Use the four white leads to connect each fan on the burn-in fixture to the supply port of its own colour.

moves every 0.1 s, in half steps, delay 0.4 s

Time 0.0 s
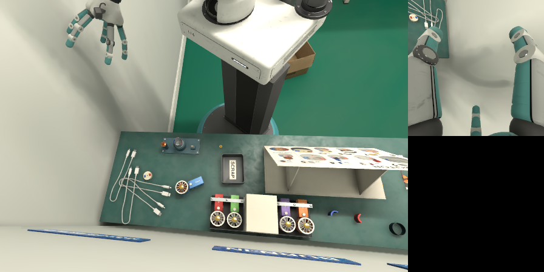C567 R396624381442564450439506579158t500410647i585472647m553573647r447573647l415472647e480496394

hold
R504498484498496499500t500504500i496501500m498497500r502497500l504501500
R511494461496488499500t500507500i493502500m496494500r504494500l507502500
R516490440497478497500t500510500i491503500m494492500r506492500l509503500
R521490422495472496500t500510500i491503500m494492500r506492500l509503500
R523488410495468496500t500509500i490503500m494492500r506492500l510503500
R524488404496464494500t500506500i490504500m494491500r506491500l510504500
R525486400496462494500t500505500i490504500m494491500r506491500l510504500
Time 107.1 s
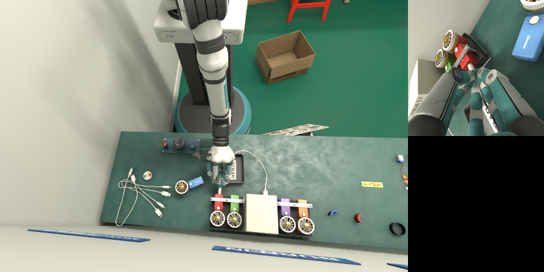C567 R487710283493553416538580547000t500491646i508495648m507504651r497506650l492499647e487576353

R498494510t500494500i503501497m499504497r497502497l496497498
R498492510t500488501i511498499m505512497r491510497l489495500
Rt500488501i512498499m507515496r490512496l488495500
R498492506i510498501m508514496r489514496
R497496503t500498500r495507499l495498501
R497496503m502502500r499502500
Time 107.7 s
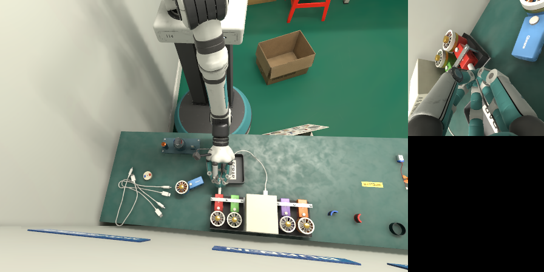C567 R487710283493553416538580547001t500490646i509496647m507504650r497506651l491498646e487576354

R497496503m500499501r501499501
hold
R499494504m499498501
hold
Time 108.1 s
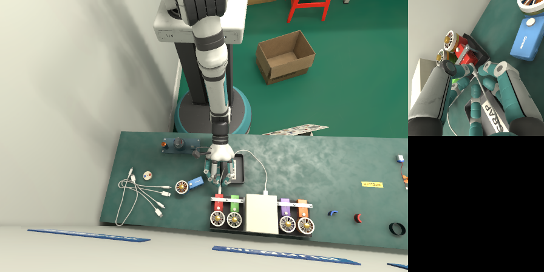C567 R487708284493553416538580547029t500479647i520494646m513519645r487518645l480494646e486574354

hold
hold
R493476501496510494500
R487452501494522489500
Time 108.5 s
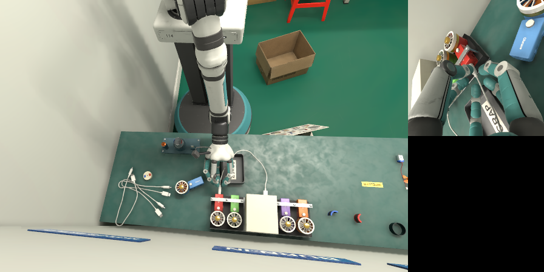C567 R486708284493554416538579547027t500479646i520494646m513518646r487518646l480493647e486574354

R484434507493530486500
R482426517494536483500
R481424536495540481500
R483428553496542479500
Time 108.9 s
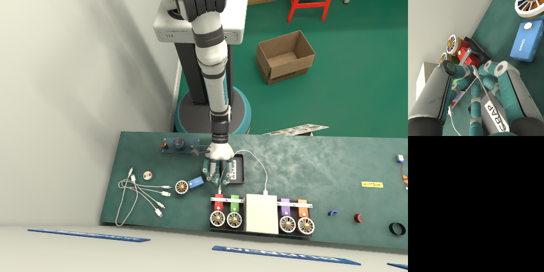C567 R485704284490552415543579544026t500479646i520494647m513517647r487517646l480493647e487573355

R487440559497538481500
R489450554498532484500
R490462541497526486500
R492472531497518490500
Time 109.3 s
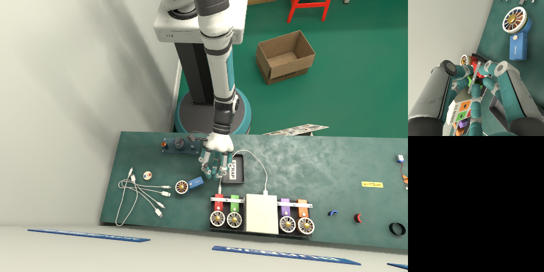C567 R481689290474551418563573526026t500479646i520494647m513517647r488517646l480493647e489560363

R495486517500510496500
hold
hold
hold
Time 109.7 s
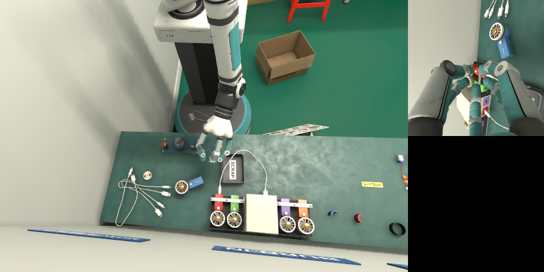C567 R479680300463553424575565509026t500479646i520494647m513517647r488517646l480493647e491549374

R499498504
R498498506
hold
hold
hold
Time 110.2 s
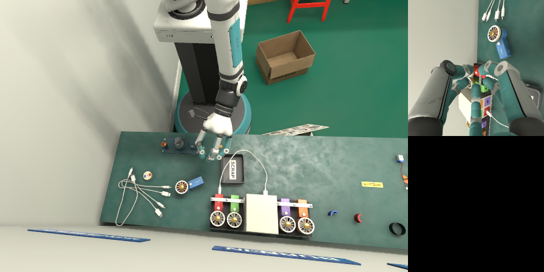C567 R479679301461554425576565507026t500479646i520494647m513517647r488517646l480493647e491547375

Rt500496501i505498502m502503501r498502501l496499502
Rt500480506i526491507m511516506r488516506l474492507
Rt500459506i560480502m526536506r474536506l440481502
Rt500445501i576475488m533545501r465548500l424475488
Rt500451494i567478476m530541494r470541494l433478476
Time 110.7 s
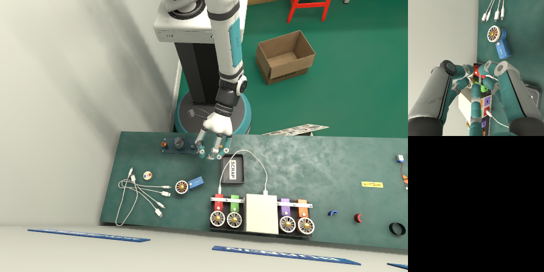C567 R479679301461554425576565507027t500478647i521493647m513517647r487518647l479493647e491547375

Rr482525493
Rt500487496l482494487
Ri507498494l492498494
Rl497499497
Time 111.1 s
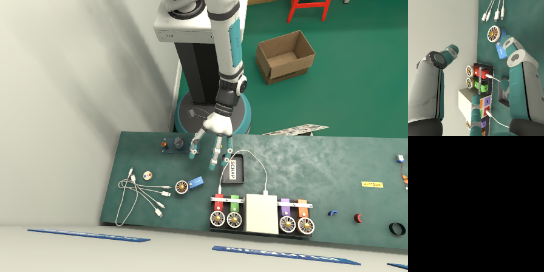C567 R479679301461554425576565507121t500431652i584472648m540554653r459556652l416473648e491547375

hold
R491496505499506497500t500508500m498497500r502497500
R478494506497516492500t500512500m496495500r504494500
R466490510496526490500t500511500m494492500r506492500
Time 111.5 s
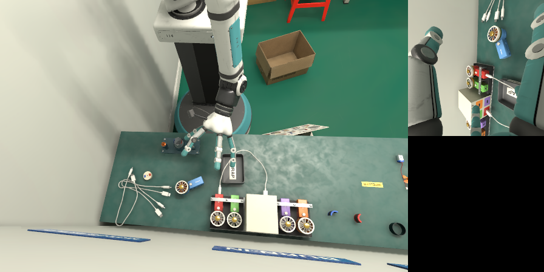C567 R479679301461554425576565507158t500410647i612463630m553572647r447573647l387464630e491547375

R457488511494534487500t500509500m494492500r506492500
R450486512492538484500t500506500m494492500r506492500
R447484513490542481500t500505500m494492500r506492500
R447484513490544481500t500504500m494491500r507491500
